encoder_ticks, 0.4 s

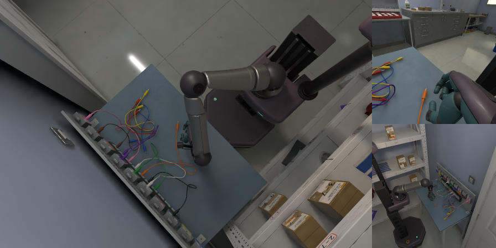R joints 31 70 50 101 98 -93 37, 463 -107 74, 30 -41 -86, -83 -55 -3, 8, tips 18 31 107, 18 64 108, 6 43 74, -10 40 66, -21 39 59. Torso joints 746. Base. Camera 570 37 1497, -10 -11 -99, -74 68 0
2400,2848,2618,3200,3167,987,2470,8,18,31,107,18,64,108,6,43,74,-10,40,66,-21,39,59,746,0,0,2048

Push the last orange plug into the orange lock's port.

2393,2927,2590,3138,3214,973,2566,8,18,30,107,18,63,108,6,44,74,-10,40,65,-21,39,60,746,0,0,2048
